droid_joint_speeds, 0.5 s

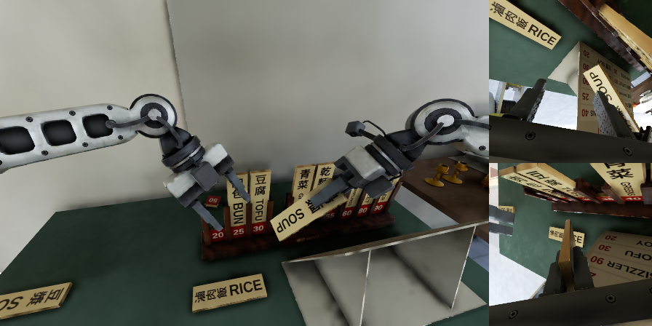R joints 128 84 -119 124 -61 62 21, 371 -224 243, 21 58 -78, 33 -80 -51, 10. L joints 98 24 -90 96 -61 67 92, 394 -49 234, -19 -51 -84, 44 -81 39, 66. Torso joints 351. Base. Camera 128 -19 498, 84 -18 -51, -21 -98 0

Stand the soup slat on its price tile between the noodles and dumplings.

[0.09, -0.27, 0.24, -0.54, -0.10, 0.92, -1.39, 1.00, -0.06, -0.19, -0.08, 0.16, -0.49, 0.21, -1.41, 0.40, 0.000, 0.000, 0.000, 0.000]
